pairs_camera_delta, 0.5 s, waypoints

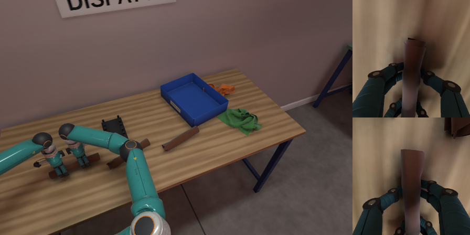R -468 222 1101, 0 69 72, 53 61 -58, 26, tips 0 -22 146, 12 21 147, -12 21 147. L -555 260 1063, 0 70 72, -53 -61 59, 23, tips 0 22 144, 12 -17 147, -12 -20 147. Base. Camera 977, 1 -69 -72

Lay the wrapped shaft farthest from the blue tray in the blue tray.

R: position x=+1 y=-18 z=-20 rotation rx=+0.1 ry=-0.1 rz=+0.0 grip=-15 thumb thumb_x=+0 thumb_y=+34 thumb_z=-17 index index_x=+0 index_y=-26 index_z=-10 middle middle_x=+0 middle_y=-26 middle_z=-10 | L: position x=+1 y=-18 z=-20 rotation rx=+0.1 ry=-0.3 rz=-0.2 grip=-15 thumb thumb_x=+0 thumb_y=-29 thumb_z=-14 index index_x=+0 index_y=+26 index_z=-12 middle middle_x=+0 middle_y=+27 middle_z=-12 | base forward=+0 left=+0 turn_left=+0.0
